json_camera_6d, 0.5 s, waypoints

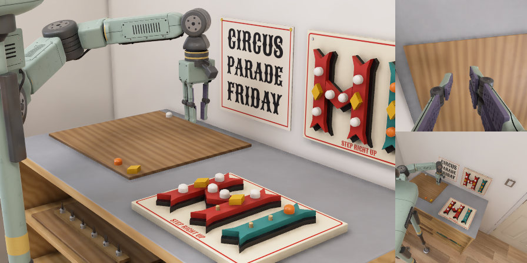R -1 -48 1655, 1 96 29, -85 16 -50, 29. Base. Camera 556, -1 -95 -30
{"arm": {"position": [-0.001, -0.048, 1.655], "rotation": [0.528, 0.241, -0.814, -0.849, 0.162, -0.503], "gripper": 0.029}, "base": [0.000, 0.000, 0.000]}

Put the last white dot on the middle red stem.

{"arm": {"position": [-0.058, -0.106, 1.846], "rotation": [0.484, 0.256, -0.837, -0.875, 0.154, -0.459], "gripper": 0.029}, "base": [0.000, 0.000, 0.000]}
